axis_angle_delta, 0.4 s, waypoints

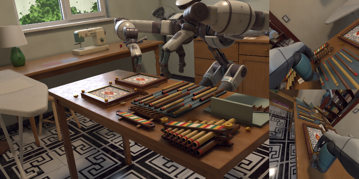R 612 -76 853, 1 0 -100, 50 87 0, 1, tips 24 42 133, 27 72 136, 9 55 82. L 817 507 977, 0 0 -100, -100 -1 0, 58, tips 22 -19 153, 30 -97 155, 6 -97 155. Base. Camera 1543 1336 1265, -50 -81 -31, -82 56 -10

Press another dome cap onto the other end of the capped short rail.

right position: 0.1 0.0 -0.3; rotation: -0.85 0.53 0.00 0.3; gripper: 0.0; thumb: 0.0 0.3 -0.1; index: 0.1 -0.3 -0.2; middle: 0.0 0.0 0.0
left position: 0.0 0.0 0.0; gripper: 5.8; thumb: 0.0 0.0 0.0; index: 0.0 0.0 0.0; middle: 0.0 0.0 0.0
